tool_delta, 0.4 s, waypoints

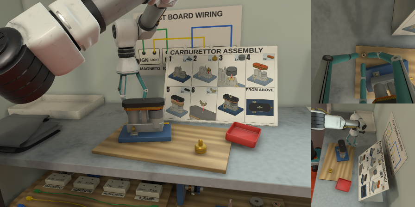R -109 308 888, 0 100 1, 67 1 -74, 28, tips 0 -21 199, 18 10 199, -17 10 199. Base. Camera 370, -2 31 95, 100 6 0

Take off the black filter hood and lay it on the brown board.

R485541402499500527526t500485500i513507500m487508500 B500500500
